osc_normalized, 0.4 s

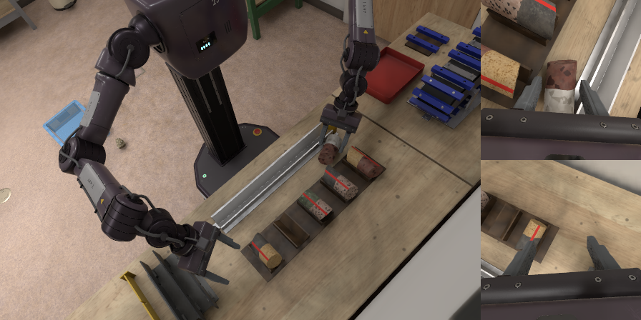R 588 -377 170, 49 30 -82, 52 -86 0, 76. L 489 101 45, 11 -49 -86, -93 -37 9, 56. Base. Camera 861 -377 982, -49 22 -84, 64 75 -18

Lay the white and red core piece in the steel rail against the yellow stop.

[-0.002, 0.002, 0.002, 0.000, 0.000, 0.000, -0.38, -0.007, -0.001, -0.074, 0.016, 0.004, -0.001, -0.02, 0.000, 0.000, 0.000]
